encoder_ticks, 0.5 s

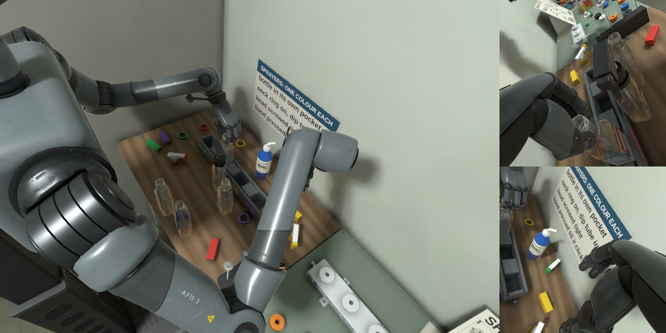R joints 20 42 -8 120 57 -86 -4, 552 -217 350, -1 0 -100, 76 65 0, 77, tips 17 0 123, 28 94 125, 6 94 125, -17 94 121. L joints 19 32 -20 100 66 -80 -50, 533 150 179, 0 -2 -100, -18 98 -2, 18, tips 17 -30 123, 25 -64 125, 6 -66 124, -14 -60 121. Torso joints 785. Base. Camera 125 -472 907, 43 48 -77, 81 -57 9
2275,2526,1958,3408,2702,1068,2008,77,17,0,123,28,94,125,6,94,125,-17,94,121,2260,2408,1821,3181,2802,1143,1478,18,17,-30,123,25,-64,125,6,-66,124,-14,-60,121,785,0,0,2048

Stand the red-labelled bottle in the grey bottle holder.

2275,2526,1958,3407,2702,1068,2008,78,17,0,123,28,94,125,6,94,125,-16,95,121,2257,2404,1815,3167,2798,1156,1465,21,17,-29,123,25,-65,125,6,-67,124,-14,-63,121,785,0,0,2048
